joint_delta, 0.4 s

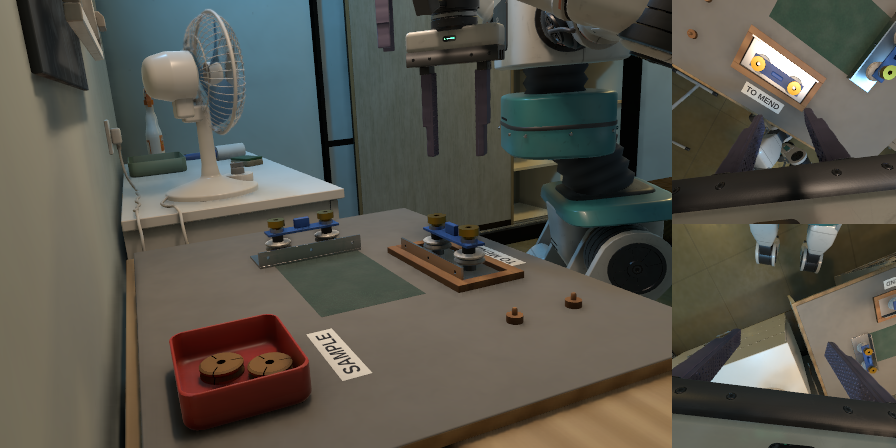R joints 131 10 -94 84 -50 97 -104, 372 8 353, 0 0 -100, 0 100 0, 128. L joints -28 79 51 139 101 -112 -65, 254 373 175, 0 0 -100, 95 -32 0, 60. Torso joints 316. Base. Camera 295 1189 273, 17 -95 -24, -98 -16 -8

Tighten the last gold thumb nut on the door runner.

L503499504503506495539500 B500500500
